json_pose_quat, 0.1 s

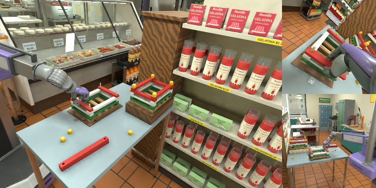R 627 153 97, 0 2 -100, 23 97 2, 19, tips 15 30 122, 24 64 123, 6 64 123, -8 28 64, -17 31 56. Base. Camera 1211 -475 656, -29 81 -50, 92 39 9
{"arm": {"position": [0.627, 0.153, 0.097], "rotation": [0.002, -0.114, -0.993, -0.009], "gripper": 0.019, "thumb": [0.015, 0.030, 0.122], "index": [0.024, 0.064, 0.123], "middle": [0.006, 0.064, 0.123], "ring": [-0.008, 0.028, 0.064], "little": [-0.017, 0.031, 0.056]}, "base": [0.000, 0.000, 0.000]}

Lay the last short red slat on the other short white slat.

{"arm": {"position": [0.627, 0.153, 0.096], "gripper": 0.004, "thumb": [0.015, 0.038, 0.120], "index": [0.024, 0.059, 0.122], "middle": [0.006, 0.060, 0.121], "ring": [-0.008, 0.028, 0.063], "little": [-0.016, 0.031, 0.058]}}
